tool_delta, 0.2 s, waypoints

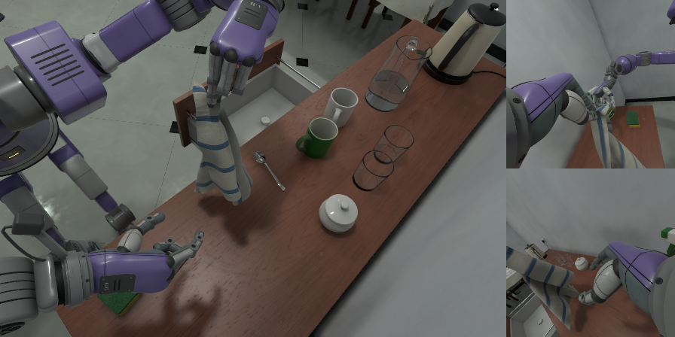R -81 462 164, 34 53 77, 92 -1 -40, 36, tips 15 11 125, 15 82 126, 7 44 74, -10 40 66. L -29 321 312, -26 91 -32, 18 37 91, 0, tips 14 -37 125, 17 -50 125, 7 -45 63, -10 -43 56. Camera 1545, 7 85 52, 100 -8 0

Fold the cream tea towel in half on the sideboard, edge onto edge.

R500500500500500500501t500500500i500500500m500500500r500500500 L500500500t502487495i502511496m500500500r500501500
